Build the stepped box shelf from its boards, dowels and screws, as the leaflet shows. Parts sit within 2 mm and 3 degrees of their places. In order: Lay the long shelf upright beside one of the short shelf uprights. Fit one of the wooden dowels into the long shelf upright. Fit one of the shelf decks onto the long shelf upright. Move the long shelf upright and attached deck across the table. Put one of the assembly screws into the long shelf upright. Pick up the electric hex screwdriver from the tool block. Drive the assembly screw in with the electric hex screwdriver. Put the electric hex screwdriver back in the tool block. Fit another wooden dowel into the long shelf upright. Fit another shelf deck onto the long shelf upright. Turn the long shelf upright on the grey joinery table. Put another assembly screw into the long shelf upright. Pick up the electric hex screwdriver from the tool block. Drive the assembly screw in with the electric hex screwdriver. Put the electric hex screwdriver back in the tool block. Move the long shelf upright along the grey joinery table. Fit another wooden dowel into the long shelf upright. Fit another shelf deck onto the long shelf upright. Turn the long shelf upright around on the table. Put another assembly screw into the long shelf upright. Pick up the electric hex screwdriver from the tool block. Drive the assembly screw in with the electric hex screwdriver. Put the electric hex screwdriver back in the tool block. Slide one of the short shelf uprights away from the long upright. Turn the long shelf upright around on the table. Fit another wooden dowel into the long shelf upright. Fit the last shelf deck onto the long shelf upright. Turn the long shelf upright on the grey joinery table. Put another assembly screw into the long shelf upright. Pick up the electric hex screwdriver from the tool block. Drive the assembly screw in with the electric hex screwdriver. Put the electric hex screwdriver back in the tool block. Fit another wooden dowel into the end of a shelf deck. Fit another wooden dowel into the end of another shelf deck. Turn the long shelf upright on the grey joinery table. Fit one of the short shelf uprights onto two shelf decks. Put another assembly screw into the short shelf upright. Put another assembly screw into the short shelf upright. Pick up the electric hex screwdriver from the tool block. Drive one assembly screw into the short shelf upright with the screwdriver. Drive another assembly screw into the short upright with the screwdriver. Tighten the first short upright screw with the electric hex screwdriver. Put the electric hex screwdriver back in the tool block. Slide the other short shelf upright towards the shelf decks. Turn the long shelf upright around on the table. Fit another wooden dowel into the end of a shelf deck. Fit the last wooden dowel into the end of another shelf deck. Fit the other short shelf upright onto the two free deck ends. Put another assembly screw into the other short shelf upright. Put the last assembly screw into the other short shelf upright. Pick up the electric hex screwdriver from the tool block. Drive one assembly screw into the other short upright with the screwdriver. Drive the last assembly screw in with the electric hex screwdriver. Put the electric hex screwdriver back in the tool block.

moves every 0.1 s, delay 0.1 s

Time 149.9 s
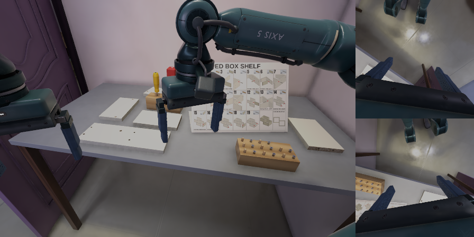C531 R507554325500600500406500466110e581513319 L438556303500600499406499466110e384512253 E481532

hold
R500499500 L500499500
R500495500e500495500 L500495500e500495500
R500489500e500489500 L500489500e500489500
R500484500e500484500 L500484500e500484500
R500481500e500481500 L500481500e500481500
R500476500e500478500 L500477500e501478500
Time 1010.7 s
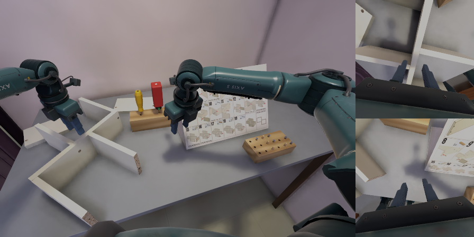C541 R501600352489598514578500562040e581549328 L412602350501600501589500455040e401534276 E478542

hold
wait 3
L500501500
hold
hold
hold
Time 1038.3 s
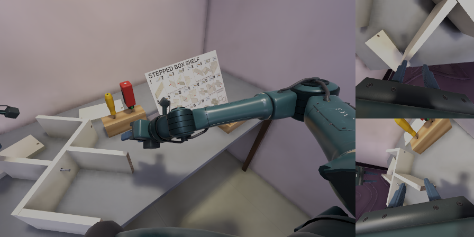C541 R462598342430562535571556543052e575553329 L362601323478597493529500404040e381531254 E478542

R498500565527503482500e471490508
R501498562526502483500e474492506
R503497551521502486500e480494504
R504497536516502490500
R503497519509501495500
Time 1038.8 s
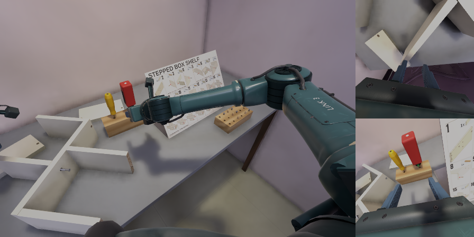C541 R461598375451557566583508555070e561547333 L362601323478597493529500404040e381531254 E478542

hold
R500501501
R500501500
hold
hold
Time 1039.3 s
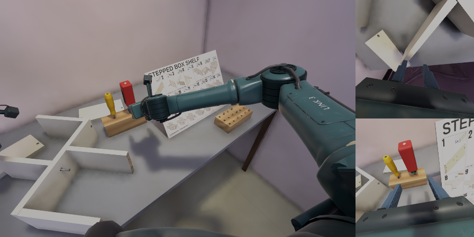C541 R461597380454553571584500554070e559547333 L362601323478597493529500404040e380531254 E478542

hold
R500500499
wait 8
R492505511
R483509522
R477512529
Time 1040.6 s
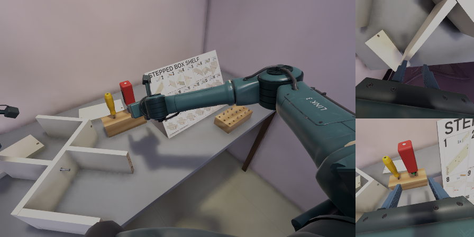C541 R459599383454553571584500554070e557548333 L362600323478597493529500404040e380531254 E478542

R476512531e466504499
R478509530
R480504527
R483503524
R485502523
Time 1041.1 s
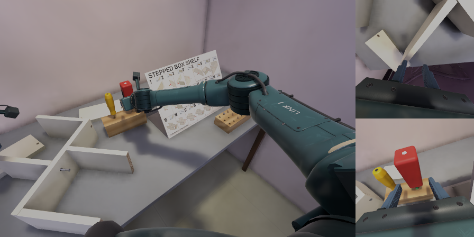C541 R448603397454553571584500554070e541551332 L362601323478597493529500404040e380531254 E478542

R486500521
R488500518501500500500
R493499511
hold
R500499501
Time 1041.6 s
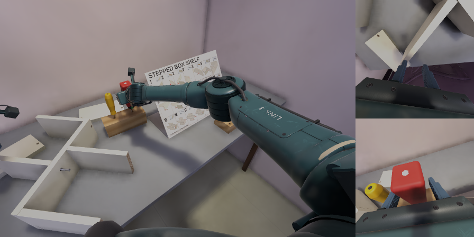C541 R442603407454553571584500554070e528553329 L362601323478597493529500404040e381531254 E478542

hold
hold
R499500500500500500460
R500500500500500500460
R500501500500500500460
R500500500500500500460
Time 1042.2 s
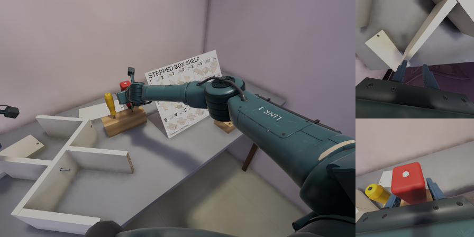C541 R441603407454553571584500554056e528553329 L362601323478597493529500404040e380531254 E478542

R500500500500500500460
R500500500500500500460
R500500500500500500490
R500500500500500500490
R500500500500500500490
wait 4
R500488500
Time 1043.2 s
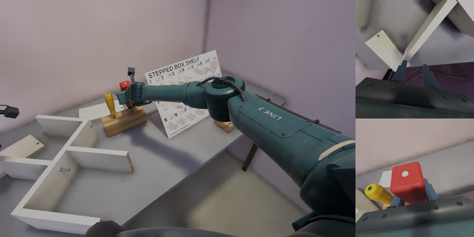C541 R441603407454553571584500554042e528553329 L362601323478597493529500404040e380531254 E478542

R501475500
R501467500e508478506
R501467500e506479505
R500467499e506481504
R502469495e511482504
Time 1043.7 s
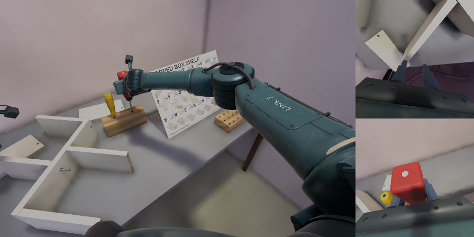C541 R442590407454553571584500554042e531546331 L362601323478597493529500404040e381531254 E478542

R506476480500499501500e523482506
R507483463500497501500
R497485452500495500500
R485484446500492500500
R479485443500491500500
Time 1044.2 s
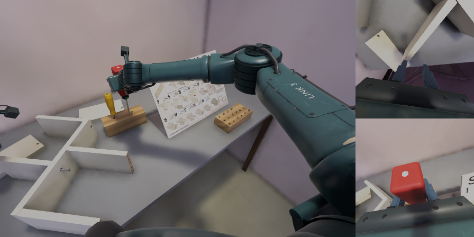C541 R442579390450553569581500559042e541537333 L362601323478597493529500404040e380531254 E478542

R479485443500491500500e498487499
R479484444499491500500
R479483443499491500500
R478483443500492500500
R479485446500492500500
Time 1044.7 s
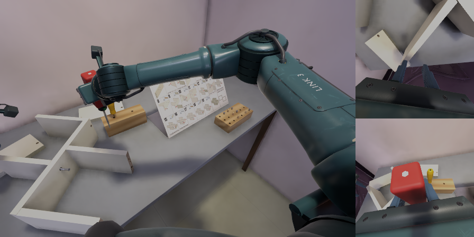C541 R432570360439553559570500572042e541531333 L362600323478597493529499404040e380531254 E478542

R483487456500493500500e487491497
R489491468500495500500e489491497
R494495483500497500500
R498499495
hold
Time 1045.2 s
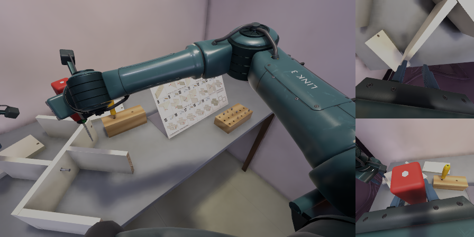C541 R425566342434553554563500578042e534528331 L362601323478597493529500404040e381531254 E478542

hold
hold
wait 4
R497490493499496497500
R494479486497491494500
R490469478496486491500
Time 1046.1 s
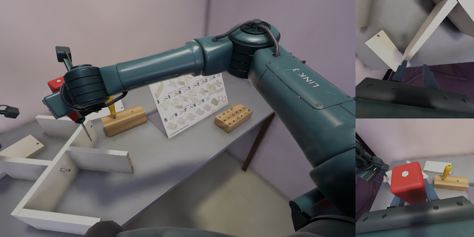C541 R425565341434555552561499579042e534526331 L362601323478597493529500404040e380531254 E478542

R488467472495482488500
R487469468495480487500
R487475468495480487500
R489484474495483490500
R492491481496488493500
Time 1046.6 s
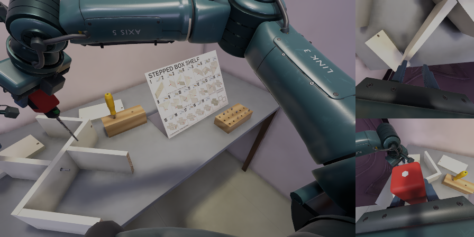C541 R419550326436572525533497595042e529514327 L362601323478597493529500404040e381531254 E478542

R497497490498494496500
hold
hold
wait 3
R500499501
hold
